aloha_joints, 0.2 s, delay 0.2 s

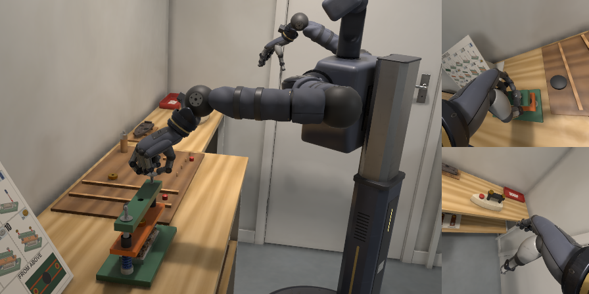R joints 90 65 -61 107 -106 88 -142, 539 -324 279, 0 0 -100, 100 1 0, 96, tips 15 -12 123, 21 106 124, 4 106 125, -13 107 122, -28 104 102. L joints 78 138 -83 113 79 -53 40, 197 678 162, 6 -4 -100, -56 -83 0, 10, tips 17 -29 107, 18 -63 108, 6 -45 64, -10 -43 57, -22 -41 53. Torso joints 673. Base. Camera -587 1397 621, 59 -74 -33, -77 -64 6
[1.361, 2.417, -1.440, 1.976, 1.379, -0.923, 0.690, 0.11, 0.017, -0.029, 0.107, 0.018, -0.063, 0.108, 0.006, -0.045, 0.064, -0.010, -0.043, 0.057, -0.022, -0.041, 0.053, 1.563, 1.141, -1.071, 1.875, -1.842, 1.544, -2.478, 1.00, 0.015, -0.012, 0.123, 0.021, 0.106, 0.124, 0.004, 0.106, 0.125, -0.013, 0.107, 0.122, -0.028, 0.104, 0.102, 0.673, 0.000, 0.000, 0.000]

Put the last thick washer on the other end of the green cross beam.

[1.383, 2.412, -1.502, 1.983, 1.332, -0.891, 0.712, 0.00, 0.017, -0.032, 0.105, 0.019, -0.058, 0.106, 0.006, -0.045, 0.064, -0.010, -0.043, 0.057, -0.021, -0.040, 0.053, 1.565, 1.141, -1.070, 1.873, -1.841, 1.546, -2.479, 1.00, 0.015, -0.012, 0.123, 0.021, 0.106, 0.124, 0.004, 0.106, 0.125, -0.013, 0.107, 0.122, -0.028, 0.104, 0.102, 0.672, 0.000, 0.000, 0.000]
